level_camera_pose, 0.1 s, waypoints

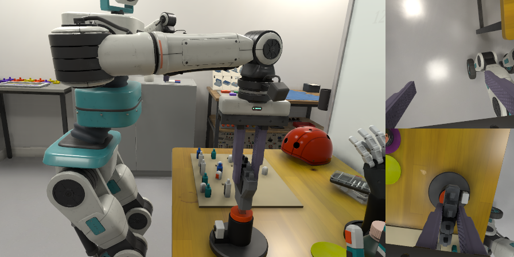R 122 259 521, 0 100 0, -100 0 -7, 26. L -119 157 1349, 0 100 0, 5 0 -100, 128. Base. Camera 432, 1 29 96, 100 -5 0
R531565380500600500400500493026 L470539587500600500505500400128 B500500500

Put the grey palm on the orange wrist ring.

R531566380500600500400500493000
